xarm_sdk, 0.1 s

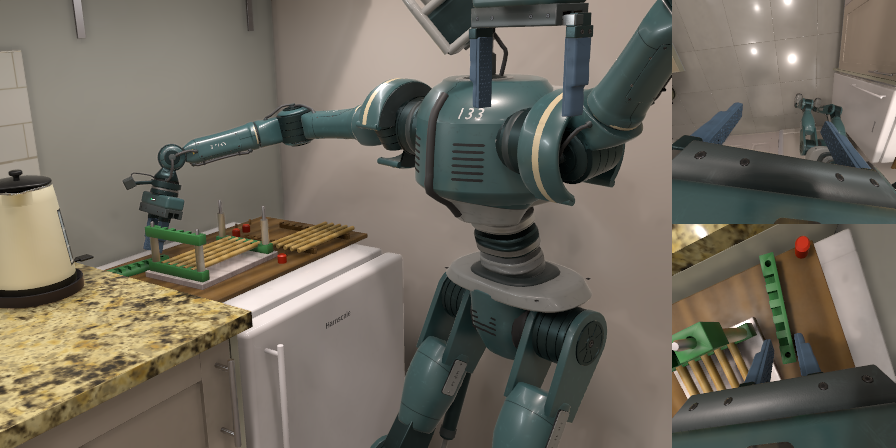R 456 -620 63, 34 6 -94, 19 -98 0, 30. L 389 412 454, 0 0 -100, 0 -100 0, 110. Base. Camera 960 920 535, -53 -81 -27, -83 56 -4
right.set_servo_cartesian([455.9, -620.2, 62.8, 180.0, -20.0, 11.0])
right.set_gripper_position(235)
left.set_servo_cartesian([388.7, 412.1, 453.6, 180.0, 0.0, 0.0])
left.set_gripper_position(850)
base.move(0.0, 0.0, 0.0)

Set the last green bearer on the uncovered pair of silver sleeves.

right.set_servo_cartesian([455.3, -619.4, 53.3, 180.0, -19.9, 11.0])
left.set_servo_cartesian([388.5, 412.1, 453.9, 180.0, 0.0, 0.0])
base.move(0.0, 0.1, 0.0)
